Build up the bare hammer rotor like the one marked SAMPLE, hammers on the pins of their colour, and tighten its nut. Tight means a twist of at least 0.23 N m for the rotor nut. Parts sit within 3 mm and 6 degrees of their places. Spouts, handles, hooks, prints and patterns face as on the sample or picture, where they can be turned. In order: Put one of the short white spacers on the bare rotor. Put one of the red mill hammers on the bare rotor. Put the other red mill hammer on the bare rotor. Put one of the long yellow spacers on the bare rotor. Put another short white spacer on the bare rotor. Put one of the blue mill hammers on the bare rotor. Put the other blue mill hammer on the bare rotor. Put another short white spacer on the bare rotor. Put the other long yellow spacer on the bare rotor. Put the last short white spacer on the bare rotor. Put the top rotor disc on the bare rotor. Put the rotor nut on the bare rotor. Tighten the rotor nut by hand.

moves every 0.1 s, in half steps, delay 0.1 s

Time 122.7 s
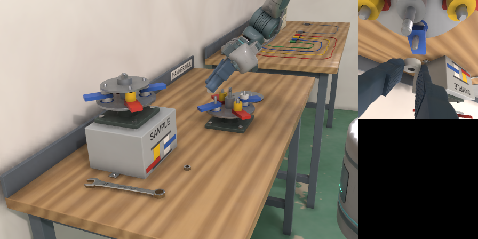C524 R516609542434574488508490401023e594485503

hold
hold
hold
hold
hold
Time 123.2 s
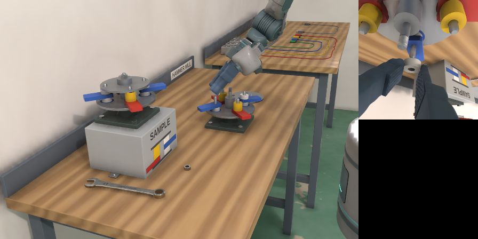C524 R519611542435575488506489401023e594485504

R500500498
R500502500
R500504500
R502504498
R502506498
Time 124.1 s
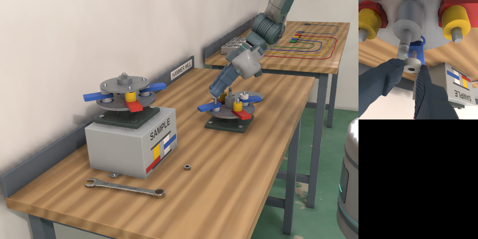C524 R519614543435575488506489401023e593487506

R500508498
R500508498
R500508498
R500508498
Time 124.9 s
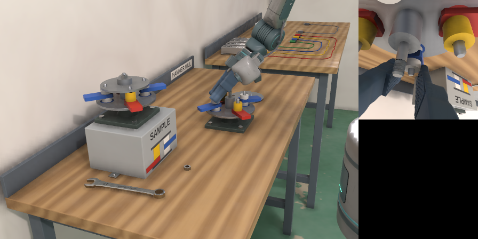C524 R519619542435575488506489401023e591489508

hold
hold
hold
R500498498502502500514
hold
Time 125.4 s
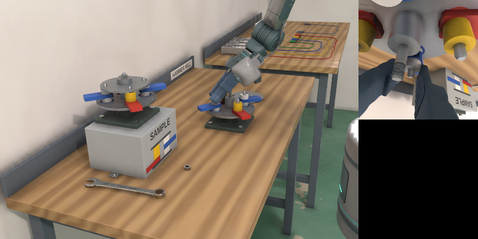C524 R519619542435575488506489401023e591490509

hold
hold
R502496498
hold
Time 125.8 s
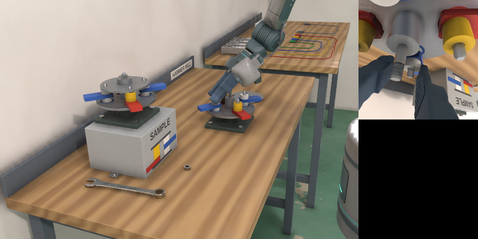C524 R519619542435575489505490401037e591490508

hold
hold
R500486498
R501466496
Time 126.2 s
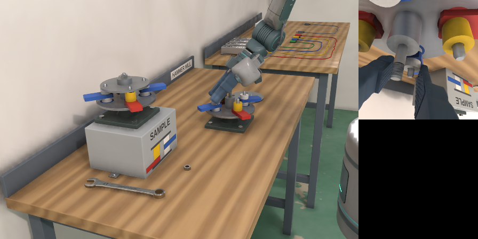C524 R519619542435575489505490401037e591490508

R502448500502500500500
R508444510504504499500
R516454528506512491514
R528472551504522480500
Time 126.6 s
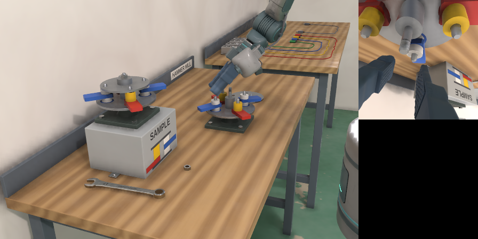C524 R520611543435575491504491400037e595485503

R535486567502530472500
R540496572505538468500
R538500570509542469500
R536502569512546474500
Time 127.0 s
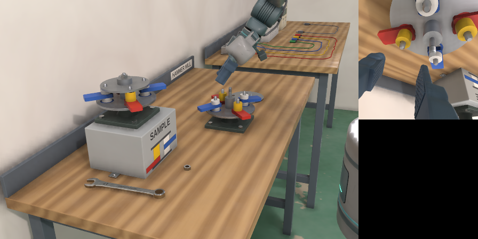C524 R526608556448585504483494402051e597482500

R538504572514546483500
R538510572517548489500
R541518576516552499500
R541526586516556512500
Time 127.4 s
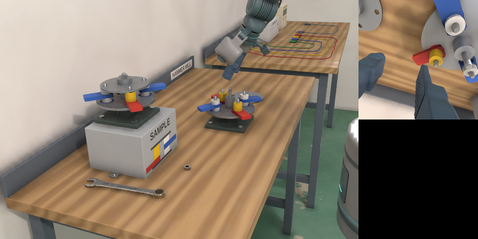C524 R533608569463590523457505410051e596483500

R548538598516560520500
R553548604515564528500
R552558601512560531500
R551566597509548533500
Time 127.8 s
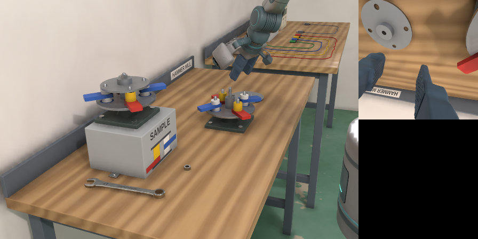C524 R542616590470582548421506440051e594488508

R542564579505534526500
R530550551503518513500
R516530522501508504500
R507512506
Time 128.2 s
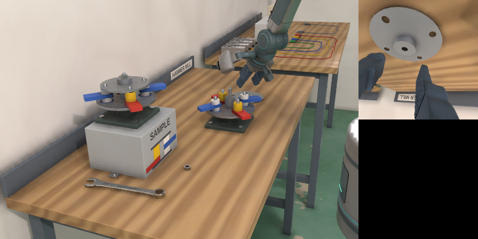C524 R550627606470575558408493461051e594499522

R502502498
hold
hold
R500514500
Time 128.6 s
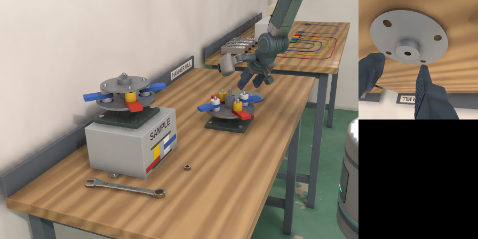C524 R551630608470575559408493463051e593500523

R499530504
R499538504
R500530502
R504518499
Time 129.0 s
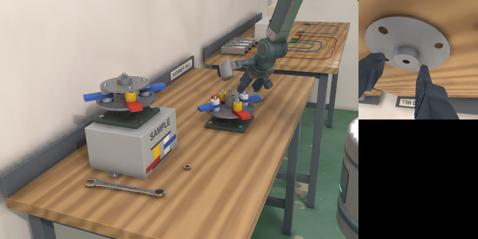C524 R551635609470575559408493463051e592504526

R504506499
R504500499
hold
R502496498500498500475
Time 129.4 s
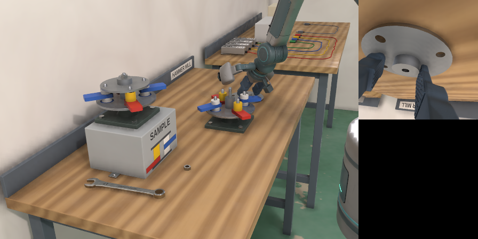C524 R551638609470575559408493463051e591506528

hold
R502496498500500500500
hold
hold
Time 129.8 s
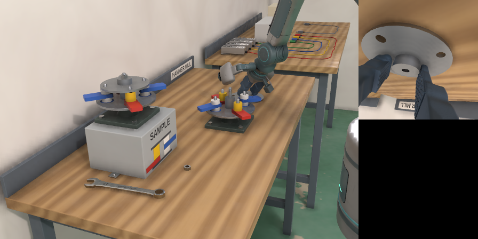C524 R551638609470575559408493462039e592506528

hold
hold
hold
R500474492
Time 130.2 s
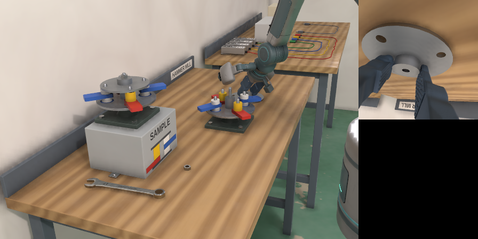C524 R551638609470575559408493462039e592506528

R496450483502498500500
R486422458504490501500
R478408430506480501500
R470400410508468502500
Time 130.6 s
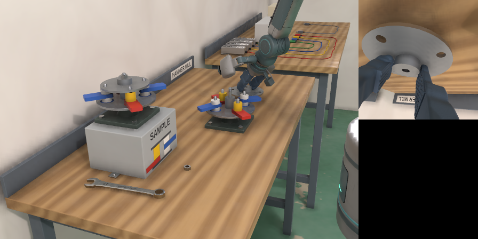C524 R549628604467575558410493458039e593500523

R465398398510458502500
R462406390508452502500
R460416381504448501500
R456436372500446500500
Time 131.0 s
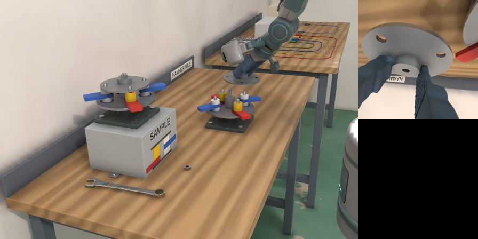C524 R542610583450571550425494434039e599485507

R455456366499446496500
R458480364497450493500
R461494375495456493500
R473506406495470495500
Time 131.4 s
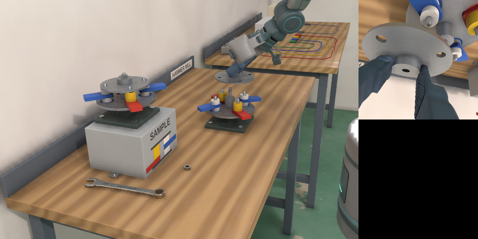C524 R533603557438574528453495412039e604478494

R482508441497484497500
R492504472
R499498487
hold
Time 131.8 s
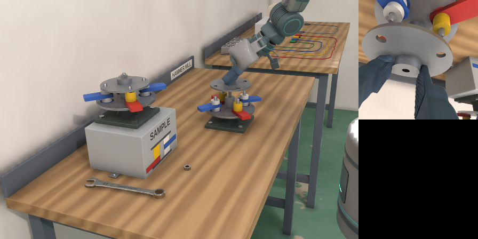C524 R529605546437575520462493408039e602477491

hold
hold
R500498498
R500500498
R501500496
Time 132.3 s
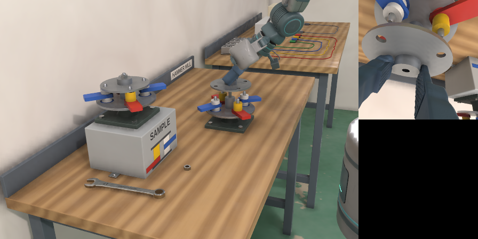C524 R529605546437575520462493408039e602477491

R501500496
R501502496
R502504498
R502504498
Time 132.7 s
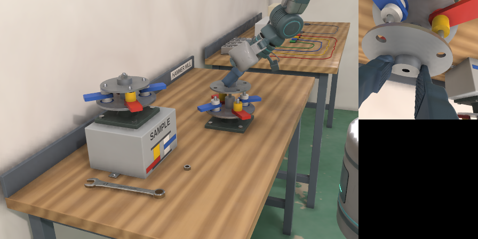C524 R529607546437575520462493408039e601478492

R503506497
R503506497
R501506496
R502504498
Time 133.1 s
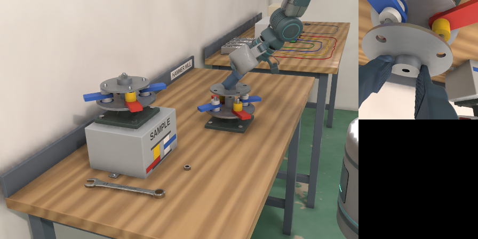C524 R529609546437575520462493408039e600479493

R503504497
R503506497
R501506496
R500506498
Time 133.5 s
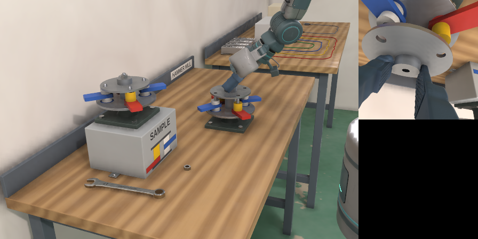C524 R529611546437575520462493408039e599480495

R502506498
R502506498
R503506497
R503506497
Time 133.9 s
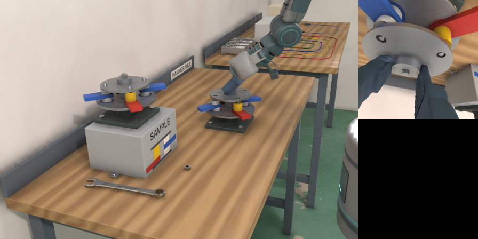C524 R529613546437575520462493408039e598481497

R503504497
hold
hold
R500500498500500500511
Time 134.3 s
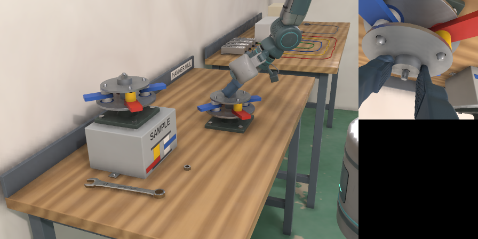C524 R529615546437575520462493408039e597482498

hold
hold
hold
hold
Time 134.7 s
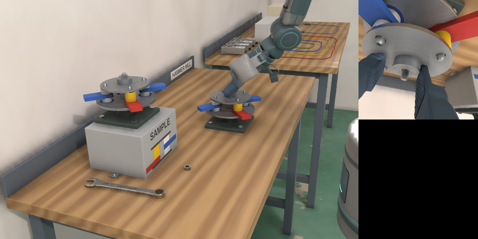C524 R529615546437575520462493408050e597482498

hold
R500494498
R501476496
R498458489502498500500
R490452471506496499500
R478458452509494498473
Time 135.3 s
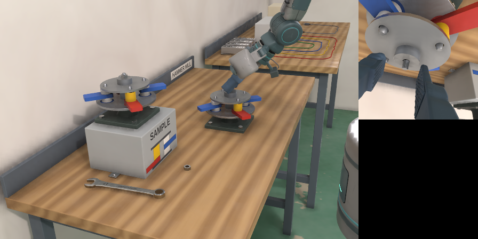C524 R529611546437575520463493407050e599480495

R461470424514492491500
R452484402516492483500
R447494384511492476500
R447500384504492472500
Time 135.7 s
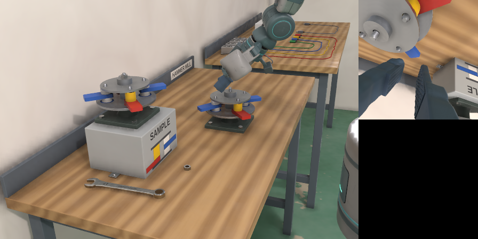C524 R520605530442578525468506406023e599475482

R460504412499496477500
R478510442497498485500
R487512465498498491500
R490512469500498492500
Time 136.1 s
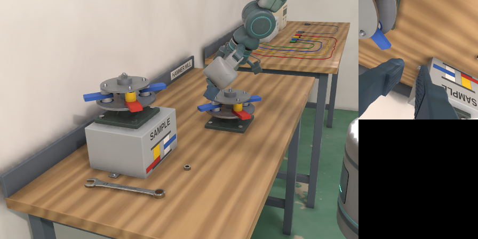C524 R513606514454586523472510405023e595474474

R488510471500500492500
R488510469500500492500
R490508469498500491500
R488508469498500491500
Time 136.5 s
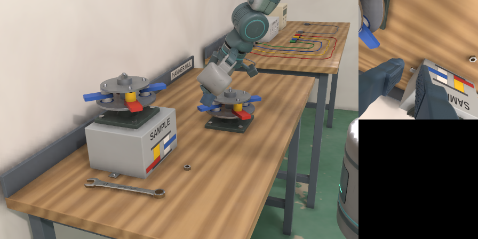C524 R510608508459589522473512404023e592475472

R484516460495500487500
R477532438486500479500
R468546420478502471500
R464558410466502468500
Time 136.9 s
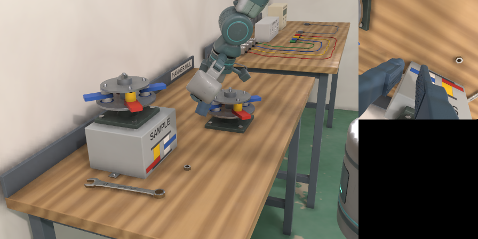C524 R507612501468593519473510404023e586478470

R466566411455504470500
R466572413452502475500
R467574417457498481500
R474562439472496488500
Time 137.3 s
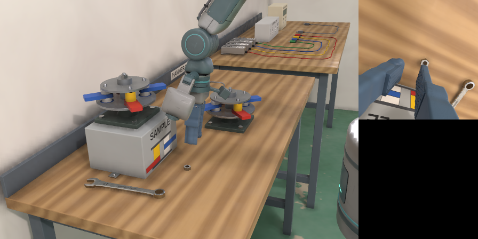C524 R498627481490599489471487405023e568489472

R487544466
R499522487496498501500
hold
R502498502
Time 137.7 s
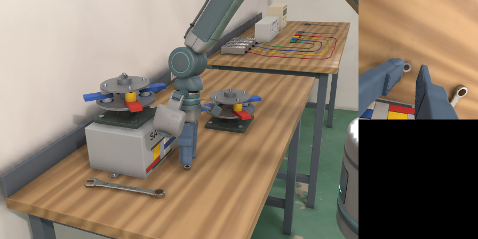C524 R495636474494598480473480406023e558497473

hold
hold
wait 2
R503496503
hold
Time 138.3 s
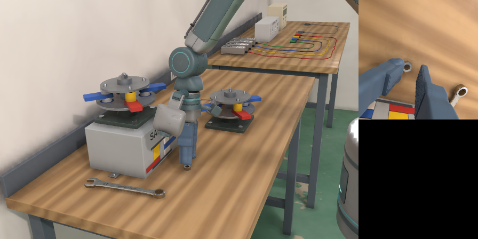C524 R495635474494598480473479406023e558497473

hold
hold
R502514502
R503528505500502500500
R503534505
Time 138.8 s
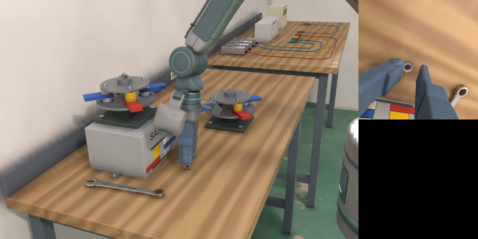C524 R495636475494598480473479406023e558498473

R501526504
R502516502
R503506503
hold
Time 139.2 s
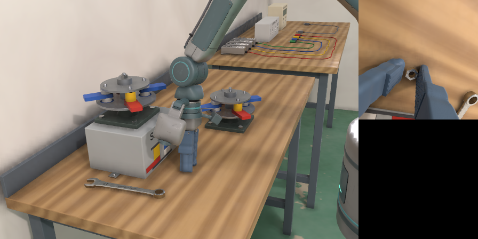C524 R496642475494598480472479406023e555501474

R504504501500500500489
hold
hold
R502504500
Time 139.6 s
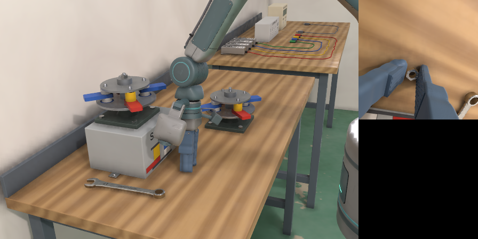C524 R496642476494598481472480406015e555501474

hold
R502504500500500500495
hold
hold
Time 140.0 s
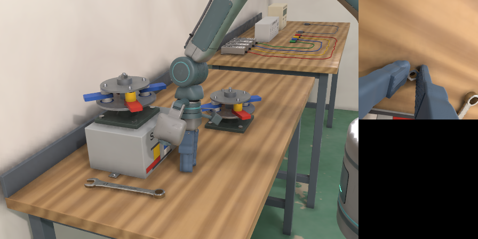C524 R496642476494598480472479406015e554501475

R505482505
R509458514502498502500
R521436537505486507500
R533430556508470510500
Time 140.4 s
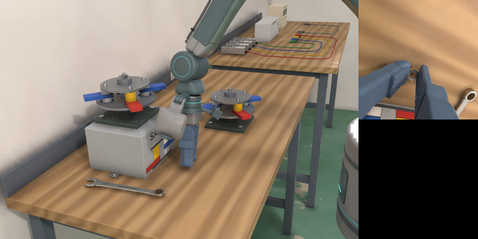C524 R496637478493598481473480406015e557499475

R534436562510454510500
R529448555512440509500
R524456548515434507500
R525458546515432505500
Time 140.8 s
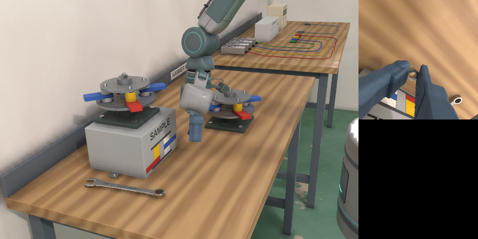C524 R502626488491598484503485401015e567490477

R525458544516432503500
R525460544516432503500
R523462544516434503500
R525464546514434501500
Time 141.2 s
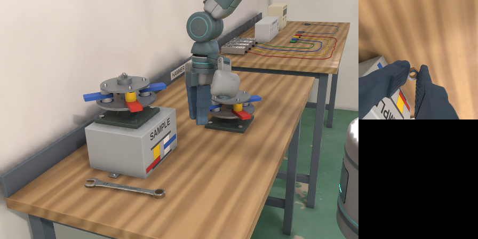C524 R507617499494599492554497416015e574486478

R526466549515432499500
R528468551515432497500
R528470551515432495500
R529472553514434493500
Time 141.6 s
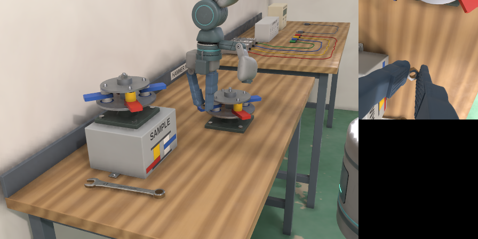C524 R512612507496600498584503446015e579483479

R529474553512434490500
R531476556513434488500
R531482556511432488500
R531486558511432486500
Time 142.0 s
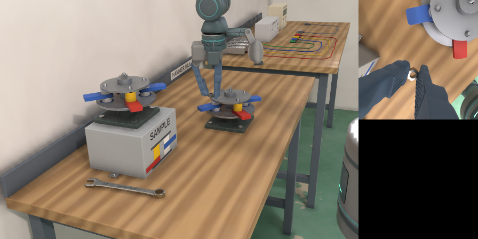C524 R518606520501600507600499496015e583481480

R533492558510434484500
R534496559509434479500
R534500561505434478500
R535502565503438476500
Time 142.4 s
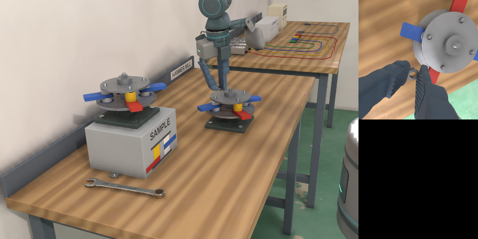C524 R525605532509599514589486543015e584482483

R543506577503448478500
R547510584502462482500
R540510572501480488500
R527512547
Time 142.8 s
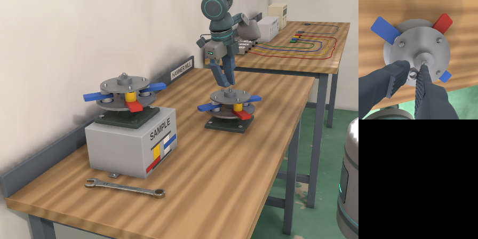C524 R533607548517597518568475569015e582484490

R512506521
hold
hold
R501498496
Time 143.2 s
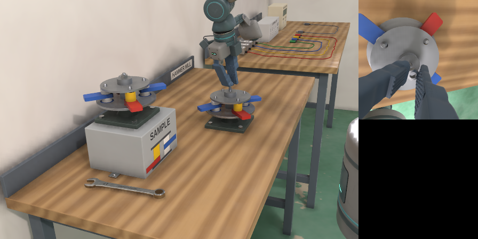C524 R535608552518597519567474570015e582486493

hold
hold
R501498496
R501498494
hold
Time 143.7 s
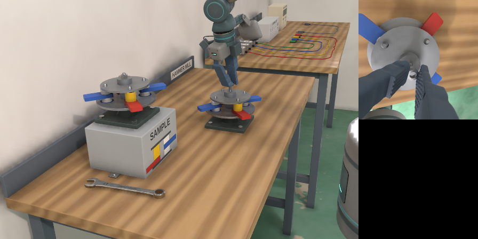C524 R535609552518597519567474570015e582486493

hold
hold
R498498500
R496502501502500502500
R496504501
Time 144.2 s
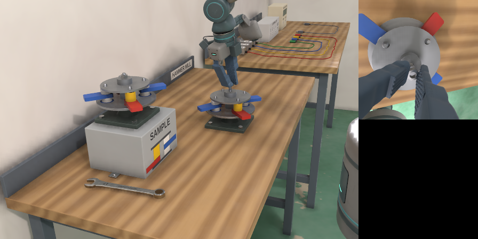C524 R535609552518597519567474570015e582486493

R498504500
R500504498500500502500
R500506498
R502506498
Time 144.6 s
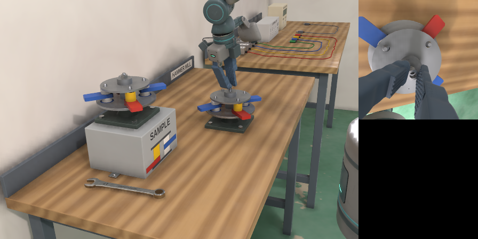C524 R534610552517597519567475569015e581487494

R500506498
R500508498
R500508498
R500504498
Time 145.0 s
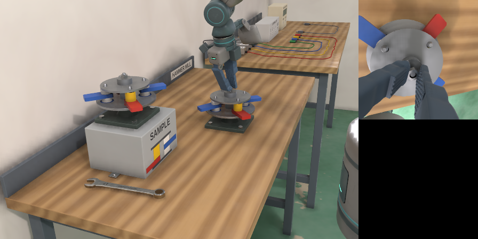C524 R535612552517597519567475569015e581487494

R500498498
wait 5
R501500496500512498500
R501500494500530498500
R504502493500556498500
